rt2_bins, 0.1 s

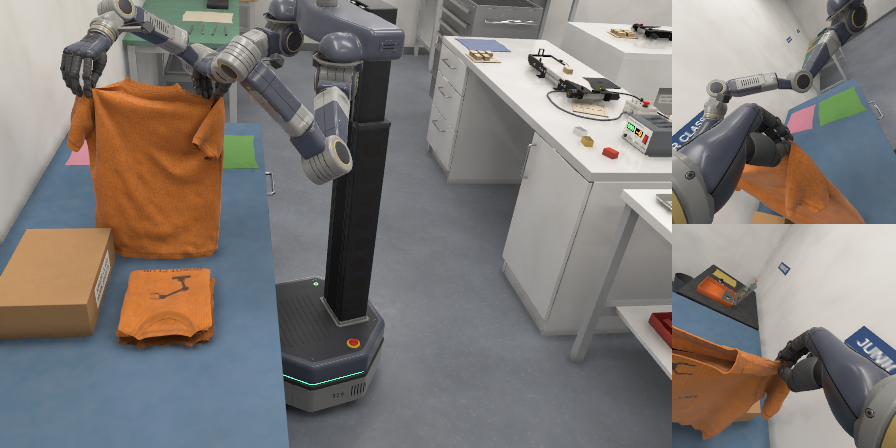R 683 166 1225, 24 33 -91, 52 75 41, 0, tips 14 47 121, 24 57 126, 4 58 126, -13 51 122, -28 52 109. L 403 243 1223, 4 -41 -91, -8 91 -41, 0, tips 15 -48 121, 23 -57 126, 3 -54 124, -12 -50 122, -27 -52 109. Base. Camera 723 1607 1727, -37 -77 -52, -92 39 7

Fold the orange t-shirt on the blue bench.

0 127 124 118 126 129 128 255 128 128 128 128 128 128 128 128 128 128 128 128 128 128 128 127 124 118 131 128 128 255 128 128 128 128 128 128 128 128 128 128 128 128 128 128 128 128 128 128
